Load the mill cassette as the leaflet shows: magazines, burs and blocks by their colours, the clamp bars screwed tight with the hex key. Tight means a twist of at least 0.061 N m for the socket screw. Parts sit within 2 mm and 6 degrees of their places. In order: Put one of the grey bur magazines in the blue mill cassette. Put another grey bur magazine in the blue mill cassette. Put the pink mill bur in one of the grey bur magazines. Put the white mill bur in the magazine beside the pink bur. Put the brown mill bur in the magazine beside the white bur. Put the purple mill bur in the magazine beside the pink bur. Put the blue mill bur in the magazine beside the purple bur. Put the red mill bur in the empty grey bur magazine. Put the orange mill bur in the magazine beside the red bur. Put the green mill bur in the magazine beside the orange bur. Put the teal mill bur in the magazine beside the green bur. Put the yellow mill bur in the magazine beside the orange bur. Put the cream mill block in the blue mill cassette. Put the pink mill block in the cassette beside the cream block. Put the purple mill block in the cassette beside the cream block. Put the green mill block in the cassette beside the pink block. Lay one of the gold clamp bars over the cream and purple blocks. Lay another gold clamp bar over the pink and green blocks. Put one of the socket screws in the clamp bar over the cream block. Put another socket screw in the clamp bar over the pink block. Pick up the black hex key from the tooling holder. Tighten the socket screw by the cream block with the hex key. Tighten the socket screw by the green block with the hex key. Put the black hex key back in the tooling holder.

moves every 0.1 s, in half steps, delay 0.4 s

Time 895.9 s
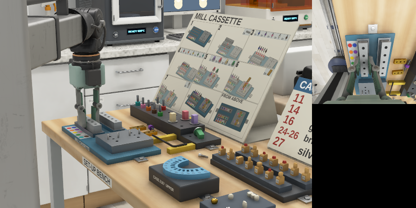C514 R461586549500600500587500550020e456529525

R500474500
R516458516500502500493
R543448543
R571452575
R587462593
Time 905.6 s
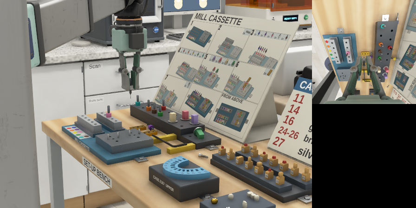C514 R482568560500600500587500549012e475513537

hold
hold
hold
R500504500
R500512500
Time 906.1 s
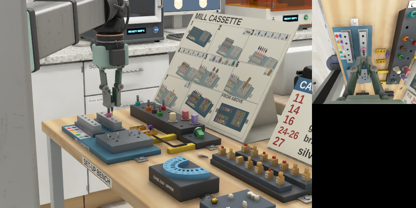C514 R475575551500600500587500549012e468520527

R500522500
R500532500
R500534500
R500530500
R500520500
hold
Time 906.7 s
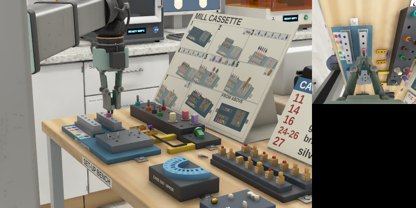C514 R475577551500600500587500549012e468522527

hold
hold
R500500500500500500511
hold
hold
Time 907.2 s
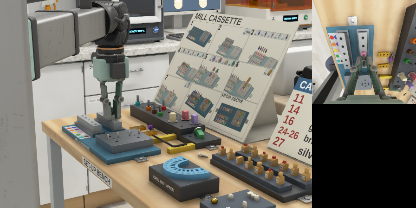C514 R475582551500600500587500549012e468526527

hold
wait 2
R500484500
R500454500
R517440512
R550448537
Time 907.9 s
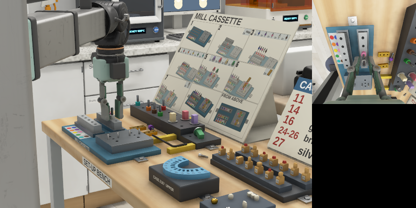C514 R475582551500600500587500549023e468526527

R581470559
R597492576
R599508577
R597522576
R579536560
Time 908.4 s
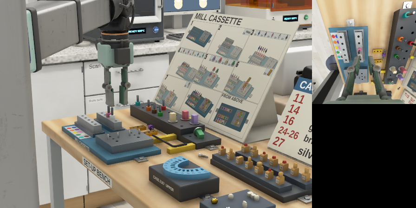C514 R482573556500600500587500549023e474518532

R548544535
R518546514
R504542502
R500532500
R500518500
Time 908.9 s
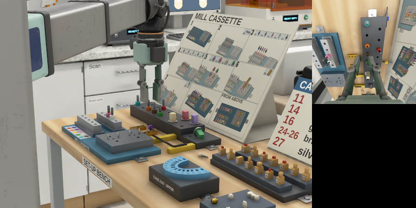C514 R500578571500600500587501549023e491522547

hold
R500502500
hold
hold
R500500500500500500486
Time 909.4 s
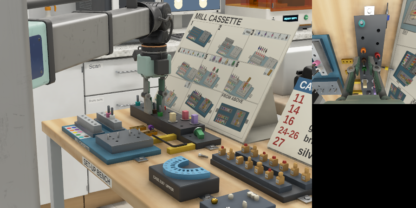C514 R500584571500600500587500549023e491527548

hold
hold
hold
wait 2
R500496500500500500496
R500482500
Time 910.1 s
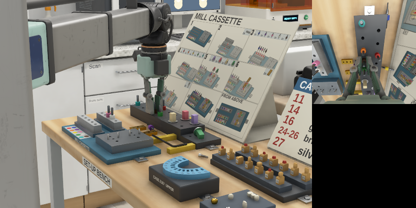C514 R500584571500600500587500549012e491528548

R500466500
R500452500
R495450494
R471456471
R443466442
R418478417
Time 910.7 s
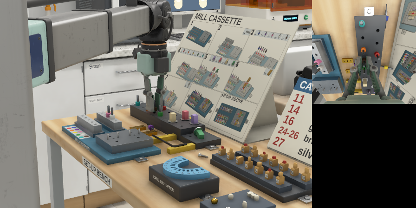C514 R500582571500600500587500549012e491525548

R411490407
R409504408
R416514413
R441516440
R470512469
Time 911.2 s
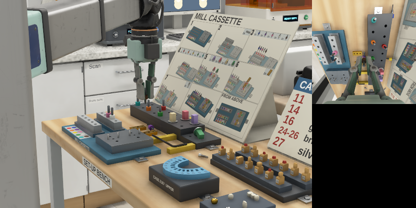C514 R490573561500600500587500549012e480518535

hold
hold
hold
R500504500
R500512500
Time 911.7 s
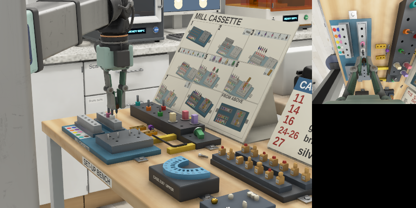C514 R477575547500600500587500549012e470520523

R498522500
R500532500
R500534500
R500530500
R500520500
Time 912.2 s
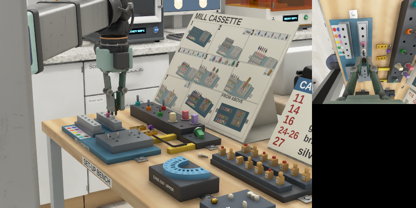C514 R477576547500600500587500549012e470520523

hold
hold
hold
R500500500500500500511
hold
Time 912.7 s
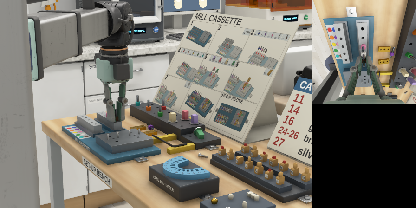C514 R477582547500600500587500549012e470526523

hold
hold
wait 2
R500484500
R500454500
R504442502500482500493
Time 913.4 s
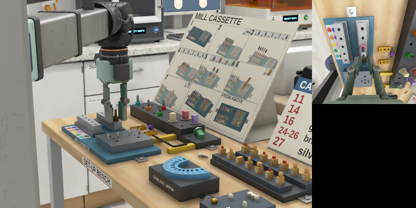C514 R477582547500600500587500549023e470526523

R513452507500452500500
R526476513500424500500
R541494524500408500500
R556506530500404500500
R564514535500402500500
R567522537500402500500
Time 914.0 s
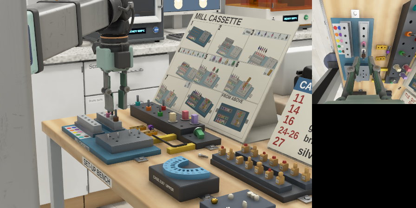C514 R478574548500600500578500563016e471518524

R564530535500402500500
R556536530500402500500
R543540523500402500500
R528536515502420500500
R515528506502450500500
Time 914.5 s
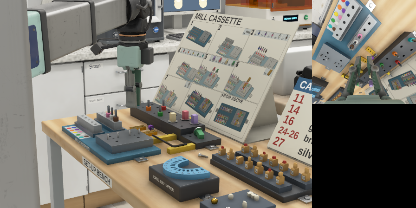C514 R491576554500600500518500598016e483521532

hold
hold
hold
hold
R500508500500502500500
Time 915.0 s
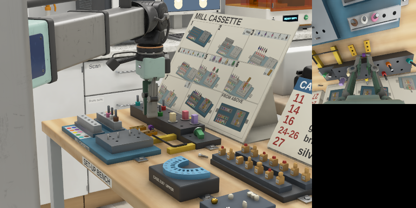C514 R498583558500600500462500592016e489527535

R500518500
R500524500
R500526500
R500524500
R500520500
R500514500
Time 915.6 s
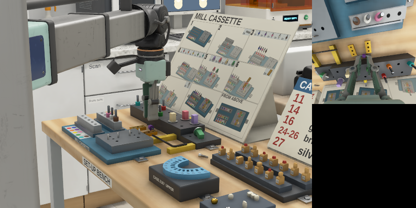C514 R498585558500600500461499592016e489529535

R500506500
hold
hold
R500502500500502500492
hold
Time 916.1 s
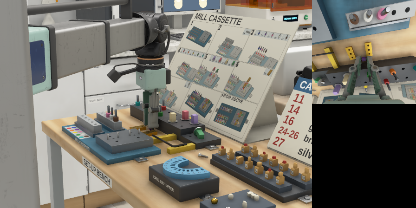C514 R498589558500600500461499592016e489532535

hold
hold
R500496500
R500488500500500500497
R487476513500496500500
R468470534500488500500
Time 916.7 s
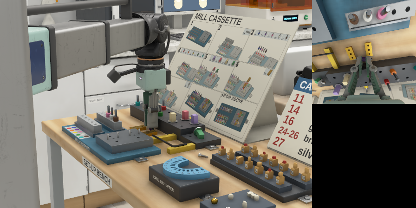C514 R498589558500600500462499593010e489532535

R446478554500482500500
R435496566500480500500
R444512557500482500500
R466526536
R485526514
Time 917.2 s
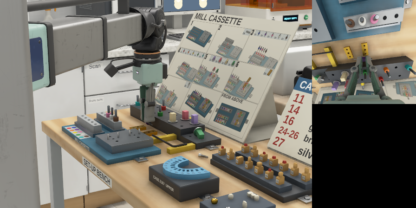C514 R495586562500600501459499591009e487529537

hold
R500506500500500500500
hold
hold
R500500500500500500507
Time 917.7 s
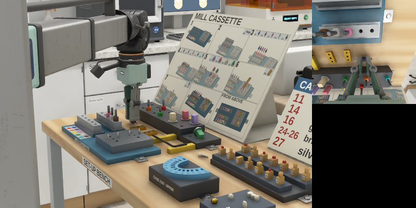C514 R486589570500600500450500587009e478532546

hold
hold
hold
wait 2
R500494500
R500486500
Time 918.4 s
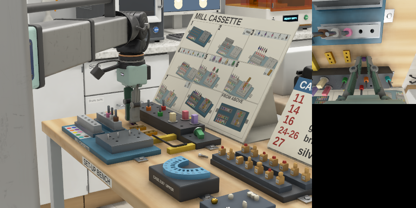C514 R486589570500600500450500587017e478532546

R500480500500520500507
R500482500500552500500
R500488500500582500500
R500492502500598500500
R500494502500604500500
R498494502500606500500
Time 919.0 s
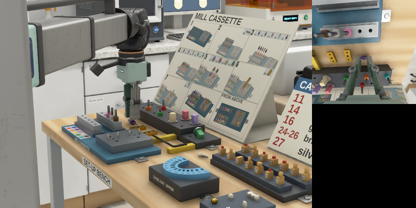C514 R486586570500600500460500592018e478530546

R498494502500606500500
R498494502500606500500
R498498502500606500500
R498500502500606500500
R500504500500586500500
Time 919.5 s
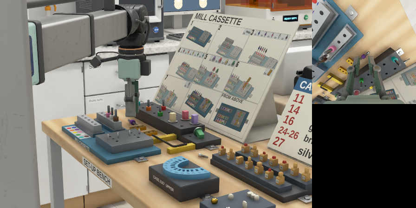C514 R486585570500600500526500597024e478529546

R500506500500554500500
R500506500
R500504500
hold
hold
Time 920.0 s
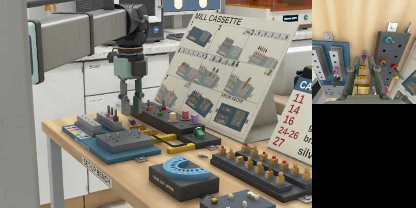C514 R486585571500600500585500552024e478528547

R500508500500498500500
R502516500
R502524500500498500500
R500526500
R500524500
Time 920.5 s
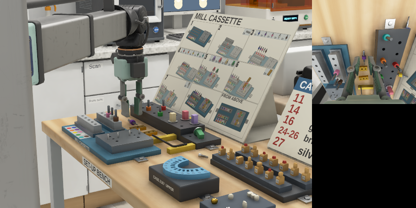C514 R486586571500600500587500550024e478529547

R500520500
hold
R500506500
hold
hold
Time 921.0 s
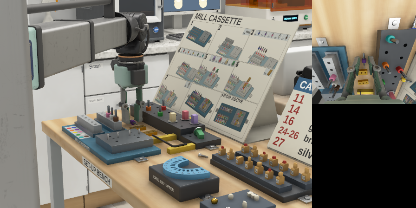C514 R486591571500600500586500550024e478533547

R500500500500500500486
hold
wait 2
R500496500
R500478500
R502456500504500502500
